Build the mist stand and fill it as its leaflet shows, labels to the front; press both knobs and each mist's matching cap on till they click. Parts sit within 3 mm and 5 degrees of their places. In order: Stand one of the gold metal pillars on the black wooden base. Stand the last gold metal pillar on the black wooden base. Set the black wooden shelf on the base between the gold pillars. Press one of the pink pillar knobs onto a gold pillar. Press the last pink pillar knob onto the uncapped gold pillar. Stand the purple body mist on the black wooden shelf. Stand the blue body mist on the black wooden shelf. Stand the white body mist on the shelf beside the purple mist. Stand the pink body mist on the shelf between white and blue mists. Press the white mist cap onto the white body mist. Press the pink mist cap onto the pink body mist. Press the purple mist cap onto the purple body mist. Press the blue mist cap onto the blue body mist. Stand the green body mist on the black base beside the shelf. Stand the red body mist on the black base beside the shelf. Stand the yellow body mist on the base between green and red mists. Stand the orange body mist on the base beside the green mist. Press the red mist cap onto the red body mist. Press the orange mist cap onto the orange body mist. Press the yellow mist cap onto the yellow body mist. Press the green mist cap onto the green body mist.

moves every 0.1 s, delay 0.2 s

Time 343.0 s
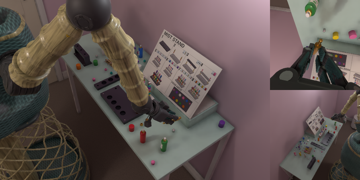C546 R540739438559576527458500591016e470582403

R466501545491489516500
R468501544490490515500
R468501546490490515500
R469500547490489514500
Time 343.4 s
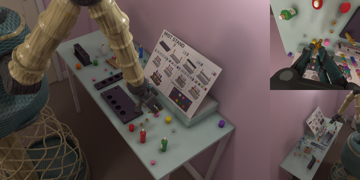C546 R524740455537590524445501584016e467574422

R469500546489489514500
R468501545488490514500
R469501546488490513500
R469500546488490512500
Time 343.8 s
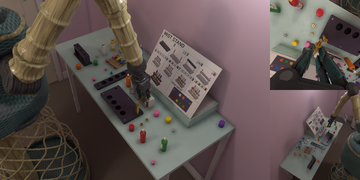C546 R511740475514598512433501574016e464572444

R469500545488490512500
R468501545487490512500
R469501545486490511500
R469501546486490510500
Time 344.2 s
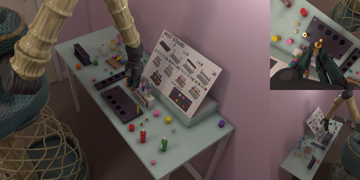C546 R497740494496600494423501563016e461573465

R469504546486490510500
R470510544485490510500
R472517541483489510500e500535558
R476527534480487510500e501547563
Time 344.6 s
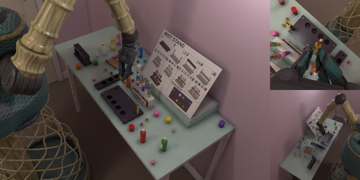C546 R484740514484594471414501551016e458579488

R481536526479487509500e503557564
R489538515483490506500e514555543
R495532506489493504500e518544524
R499519500495496502500e510524511
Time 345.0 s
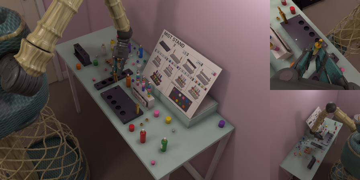C546 R474751529479579442406500534016e458599515

hold
hold
hold
hold
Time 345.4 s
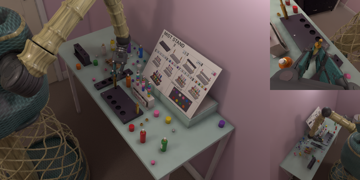C546 R473760530481571432404500527016e463611521

hold
hold
R499501500
R500503499
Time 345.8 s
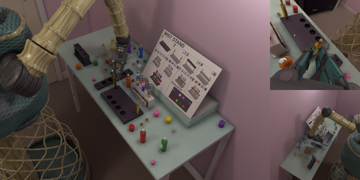C546 R473760530481571433404500527016e463611521

R501504499
R501504499
R501505499
R501505499
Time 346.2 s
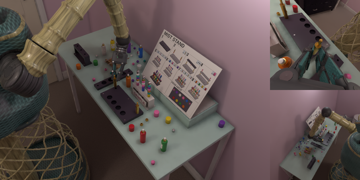C546 R473761530481571433404500527016e463612521

R500505499
R500505500
R500504500
R500504500
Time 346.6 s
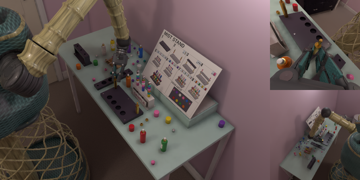C546 R473763530481571433404500527016e464614522

R500505500
R500505500
R499505500
R499505500
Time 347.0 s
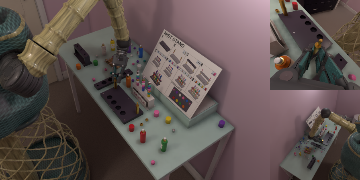C546 R474765530481571433404500527016e464615523

R500500500500500500500
hold
hold
hold
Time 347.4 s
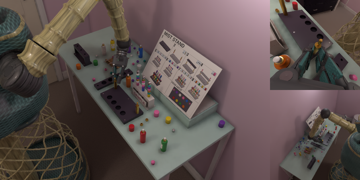C546 R474766530481571432404500527016e464616524

hold
hold
R499500500500500500518
hold
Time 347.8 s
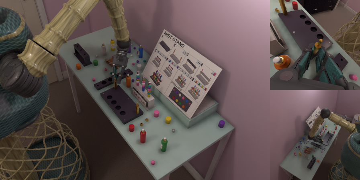C546 R474766530481571432404500527016e465616523

hold
hold
R500499500
R500488500501501500500
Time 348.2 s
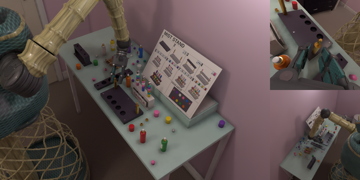C546 R473766530480571432404500527034e464616523

R500472500503502499506
R498464502508507497500
R495466504514513495509
R493473508518517493500
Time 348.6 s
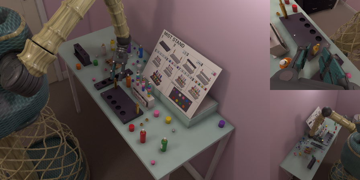C546 R473758530480574435405500530040e463611520

R489480513519518491505
R485488517518519490500
R481495520517519489505
R482505520516518487500
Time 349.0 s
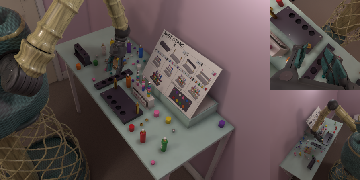C546 R469748534477590463415500552050e460592505

R484513517516518486504
R489520513515517486500
R494524507512516487500
R498518503508511491500
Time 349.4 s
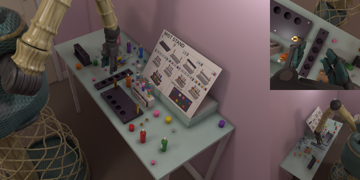C546 R462751542490599490432500574060e450584504

R500508501
hold
hold
hold
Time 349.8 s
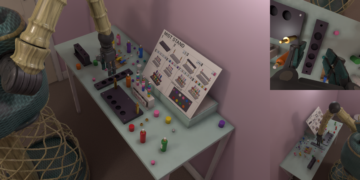C546 R462757543500600500442500582060e442585512

hold
hold
R499501500
hold
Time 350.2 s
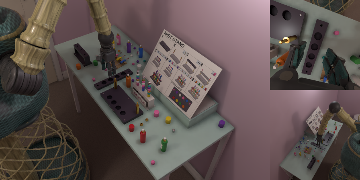C546 R462757543500600500442500582060e442585512

hold
hold
R506513504500500500504
R512528508
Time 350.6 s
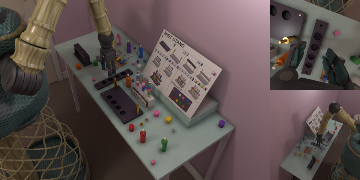C546 R461757544500600500442500582060e442585512

R514536511
R513535510500500499496
R507529505
R501521502
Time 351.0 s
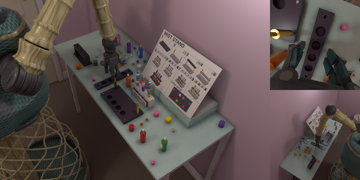C546 R467769547499600500442500582064e448594518

R500511501
R500504500
hold
R500499499500500500460
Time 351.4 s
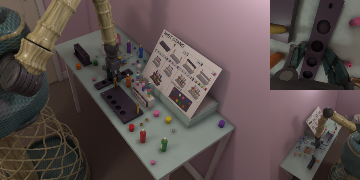C546 R468777548500600500442500582060e451603524

R500499500500500500460
R500500500500500500460
R500500500500500500490
R500500500500500500490
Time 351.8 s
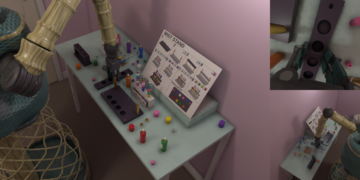C546 R468777548500600500442500582047e451603524

R500500500500500500490
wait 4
R500483500500495500500
R500465499500490500500
R501455497500484500500
R501453495500478501500
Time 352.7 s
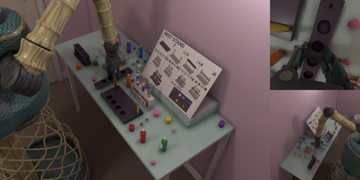C546 R468772548500600500438500579047e451601522

R504457493500475501500
R506463490500474500500
R506473486500474500500
R507481483500474500500e517488464
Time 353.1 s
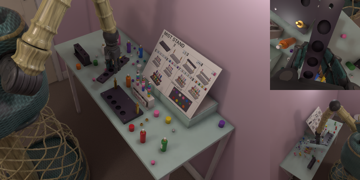C546 R469753545500600500416500554047e449585507

R510490477499476501500e521493466
R513496470499476501500e521497467
R515498464500475500500e522498464
R517499459500474500500
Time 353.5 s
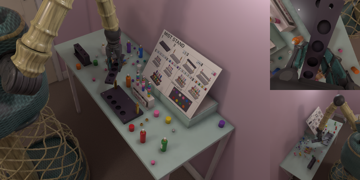C546 R473746536500600500402500518047e455579491

R518499456500474500500
R519500456499475500500
R519499457499475499500
R517500459500476499500
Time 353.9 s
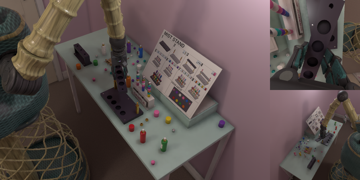C546 R480746518499600501403500478047e466579473

R513504467500480500500
R509508477499486500500
R505506490
hold
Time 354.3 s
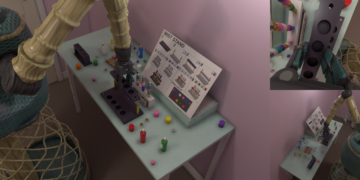C546 R487747502500600501415500447047e473580454

R499499501500500500500
hold
R500500500500500500500
hold
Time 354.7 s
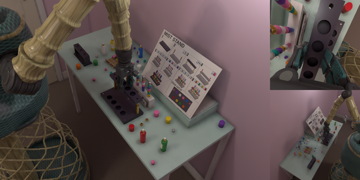C546 R488748500500600500417500444047e475581453

R499499501
R499501500
R500504500
R500505500
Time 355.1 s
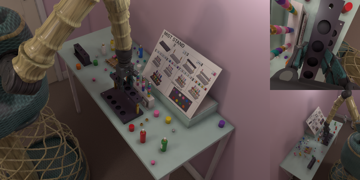C546 R488748500500600500417500444047e475581453

R499505500
R499504500
R500504500
R500505500
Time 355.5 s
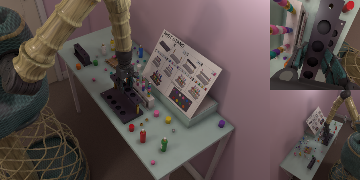C546 R487751500500600500417500444047e475582455

R499505500
R499505500
R500505500
R500505500
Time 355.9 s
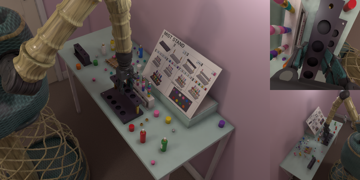C546 R487753500500600500417500444047e476583458

R500504500
R499504500
R499505500
R500505500
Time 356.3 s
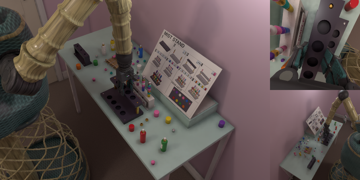C546 R488755500500600500417500444047e477584461

R500505501
R499505501
R499499500
hold
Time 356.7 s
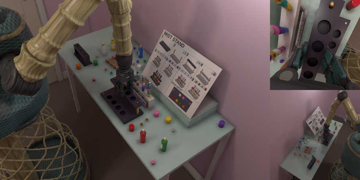C546 R488757500500600500417500444047e477586464

hold
hold
hold
hold
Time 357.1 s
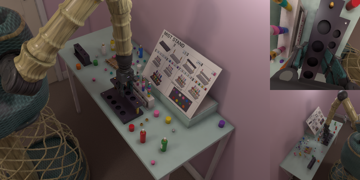C546 R488757500500600500417500444047e477586464

R500500500500500500514
R500500500500500500512
hold
hold
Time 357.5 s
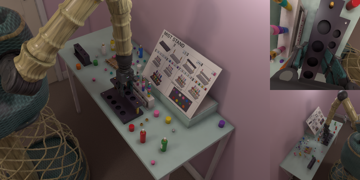C546 R488757500500600500417500444051e477586463

R499498501500500500497
R496487503
R491474507500500500496
R480475516
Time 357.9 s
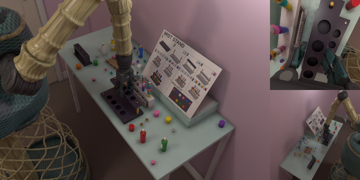C546 R487756500500600500417500444056e477586463

R470484527
R464492534
R462496534500500500496
R462498532
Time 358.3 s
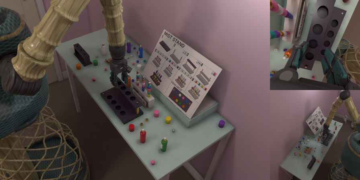C546 R478747509500600500417500444052e470579463

R462499532500500501497
R463501533500500501500
R464504533501500501497
R463507533
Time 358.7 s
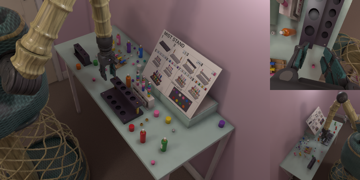C546 R461746524500600499417500444045e459576480

R463510532500500500495
R466518530
R470526526501500501497
R480530518501500501500
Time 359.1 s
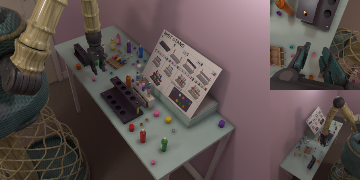C546 R445750538501600499417500444037e447578498

R489529510e492523533
R496519504e499515518
hold
hold
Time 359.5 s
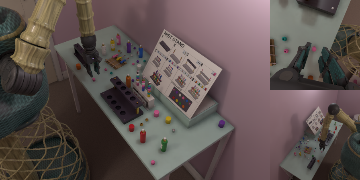C546 R437762545500600499417500444034e440587516

hold
hold
R500500500
hold
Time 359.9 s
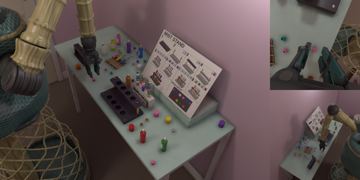C546 R437763545500600500417500444034e440588517

hold
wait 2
Re508501496
Re515502493
Re516503492
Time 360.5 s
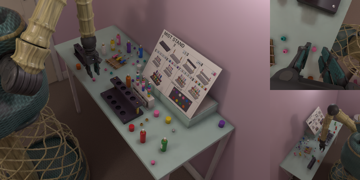C546 R437763545500600500417500444034e440588517

Re517503492
Re519504490
Re522505489
Re524507487
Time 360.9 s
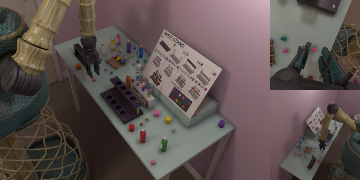C546 R437763545500600500417500444034e447590514

Re527508486
R500501500500500500497e529511485
R499508502e523516495
R497517504500500500495e508517511
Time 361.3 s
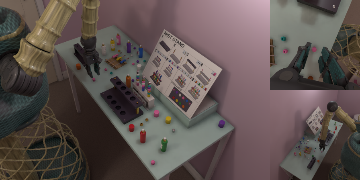C546 R437763545500600500417500444034e457593508

R496521505e495515522
R496521505500500500497e490514524
R498519503e490512521
R500518500e498514515
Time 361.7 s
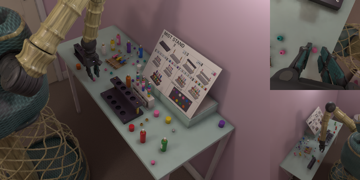C546 R437769546500600500417500444028e462600511

R500512500e503510507
R500504500e502504502
hold
hold
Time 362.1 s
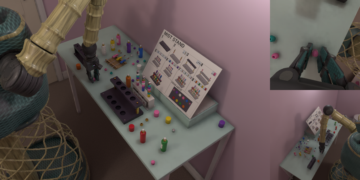C546 R436776547500600500417499444025e461605518

hold
R500500500500500500474
hold
hold
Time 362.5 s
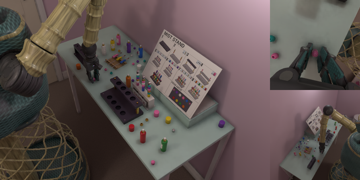C546 R436776547500600500417500444025e461605518

hold
hold
hold
hold
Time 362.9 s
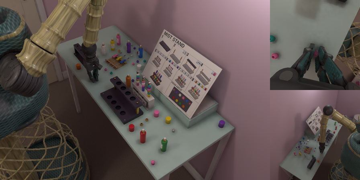C546 R436776547500600500417500444013e461605518

hold
R501482500500502500500
R502463499500506500500e512475464
R506452495500510500500e517471451
R512452492500512500500e518472445
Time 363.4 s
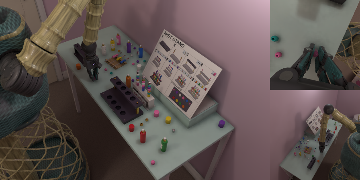C546 R437771547500600500416500446013e462603515

R522456487500514500500e519475441
R530464481499516500500e519481441
R538476476499516500500
R543488473500515500500
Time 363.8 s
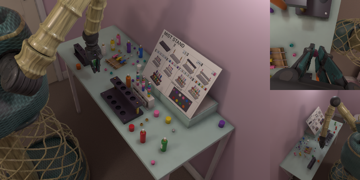C546 R444751542500600501407501464013e468590492

R545496472500513500500
R545500472499512500500e518503461
R537504477499510499500e515505472
R527507483499507499500e509505485
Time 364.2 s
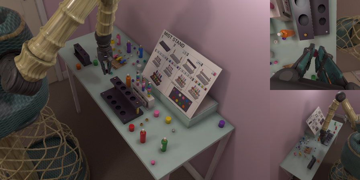C546 R462747530499600501401499484013e476587471

R514505491e503502495
R504501498e500499500
hold
hold
